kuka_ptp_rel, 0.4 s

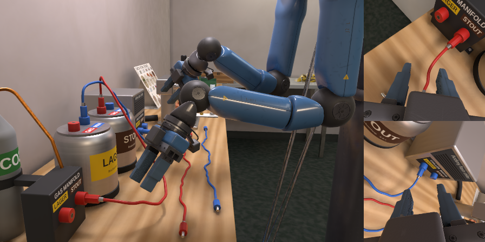R joints -36 2 118 -40 -95 -27, 496 -90 235, 62 -35 -70, 51 -50 70, 42. L joints 8 -9 110 -21 -68 34, 486 350 119, 49 41 -77, 64 -77 0, 44. Torso joints 766. Base. Camera 331 954 410, 11 -96 -25, -99 -11 0

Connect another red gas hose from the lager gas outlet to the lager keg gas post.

R: PTP_REL {A1 7.73, A2 -3.48, A3 -4.35, A4 -3.14, A5 -2.29, A6 -22.00}
R: GRIP(47.3)
L: PTP_REL {A1 -8.63, A2 -0.20, A3 -0.13, A4 -12.30, A5 -12.94, A6 25.13}
L: GRIP(49.4)
